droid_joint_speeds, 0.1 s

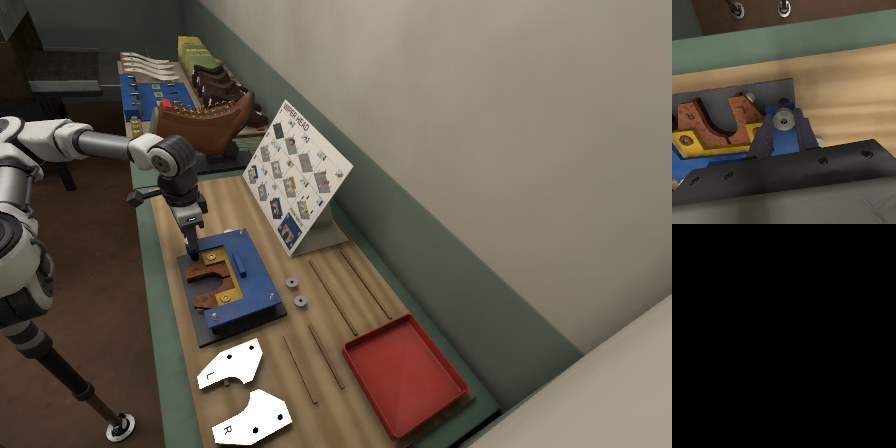R joints -100 98 70 137 70 98 129, 505 157 89, 0 0 -100, -20 98 0, 27. Torso joints 572. Base. Camera 533 -444 649, 39 65 -65, 91 -40 15

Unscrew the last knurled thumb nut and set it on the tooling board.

[0.01, 0.01, 0.00, -0.01, 0.00, 0.02, 0.05, 1.00, 0.000, 0.000, 0.000, 0.00]
